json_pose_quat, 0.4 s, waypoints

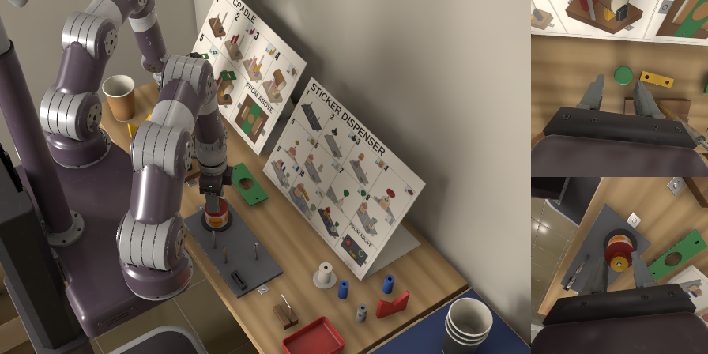R 316 73 91, -1 -1 -100, 65 76 -2, 43. L 427 413 70, 34 -3 -94, -11 -99 -1, 52. Base. Camera -166 -949 1504, 34 55 -76, 85 -53 -1
{"right": {"position": [0.316, 0.073, 0.091], "rotation": [0.004, -0.347, -0.938, 0.009], "gripper": 0.043}, "left": {"position": [0.427, 0.413, 0.070], "rotation": [0.007, 0.983, -0.055, 0.175], "gripper": 0.052}, "base": [0.000, 0.000, 0.000]}

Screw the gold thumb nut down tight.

{"right": {"position": [0.316, 0.072, 0.091], "rotation": [0.008, 0.083, -0.996, 0.009]}}
